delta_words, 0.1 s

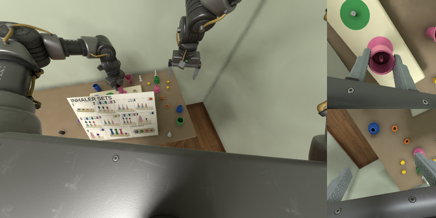R 93 402 404, 0 100 0, -100 0 9, 110. L -299 574 477, -17 98 12, 58 0 82, 39. Camera 1542, 0 88 47, 100 0 0

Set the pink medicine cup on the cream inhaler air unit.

R right 0 tipaway 0 L down 5 near 1 tipaway 0 close 5
